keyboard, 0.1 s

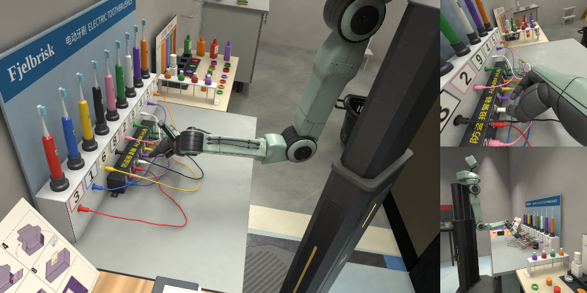R -159 757 929, -70 71 10, 30 17 94, 7, tips 20 38 148, 21 75 150, 8 52 88, -13 48 80. Base. Camera 844, 7 60 80, 99 -11 0

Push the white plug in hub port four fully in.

> a3 f5 z2
